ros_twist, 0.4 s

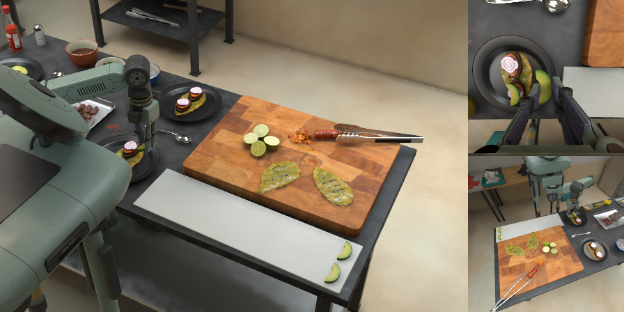R 551 51 110, 0 0 -100, 0 -100 0, 20. Base. Camera -512 -810 1228, 67 36 -66, 48 -88 1

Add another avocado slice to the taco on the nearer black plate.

twist: {linear: {x: 0.020, y: 0.053, z: -0.017}, angular: {x: 0.00, y: 0.00, z: -0.06}}
gripper: {position: 0.020}
cmd_vel: {linear: {x: 0.000, y: 0.000}, angular: {z: 0.000}}
